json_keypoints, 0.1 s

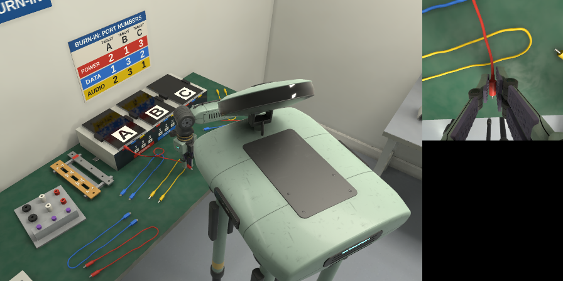R 508 82 58, -1 0 -100, 36 -93 0, 10. Base. Camera -450 467 1125, 66 -34 -67, -45 -89 1
{"arm": {"points": [509.3, 81.7, 177.9, 502.5, 96.0, 58.0, 513.6, 67.6, 57.9]}, "base": [0.0, 0.0, 0.000]}

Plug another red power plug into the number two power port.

{"arm": {"points": [523.7, 91.0, 181.9, 522.3, 101.5, 62.0, 522.9, 81.6, 61.9]}}
